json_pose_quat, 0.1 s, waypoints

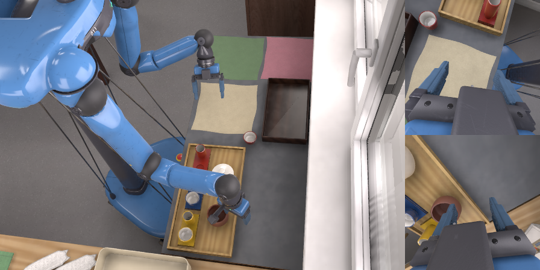R 484 -344 96, 5 0 -100, 90 -43 5, 68. L 319 131 125, 7 -57 -82, -99 -12 0, 94. Base. Camera 649 -856 1479, -20 50 -84, 98 16 -14
{"right": {"position": [0.484, -0.344, 0.096], "rotation": [0.014, 0.846, 0.533, 0.022], "gripper": 0.068}, "left": {"position": [0.319, 0.131, 0.125], "rotation": [0.200, 0.713, -0.633, 0.226], "gripper": 0.094}, "base": [0.000, 0.000, 0.000]}

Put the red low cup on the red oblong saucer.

{"right": {"position": [0.501, -0.304, 0.095], "rotation": [0.014, 0.847, 0.530, 0.025]}, "left": {"position": [0.319, 0.130, 0.125]}}
